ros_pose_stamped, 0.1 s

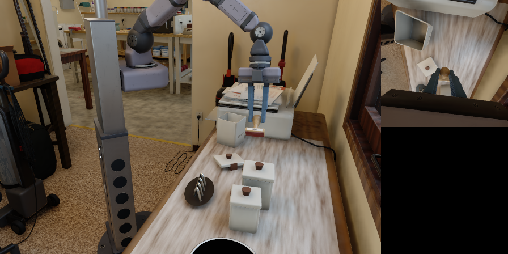R 314 -461 886, -11 -21 -97, 68 -73 9, 30. Camera -254 -1158 1232, 39 83 -40, 91 -42 0
pose: {position: {x: 0.3142, y: -0.4610, z: 0.8861}, orientation: {x: 0.926, y: 0.357, z: -0.089, w: 0.081}}
gripper: {position: 0.0296}

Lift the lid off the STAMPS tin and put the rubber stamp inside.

pose: {position: {x: 0.3142, y: -0.4377, z: 0.9023}, orientation: {x: 0.938, y: 0.344, z: -0.010, w: 0.050}}
gripper: {position: 0.0251}
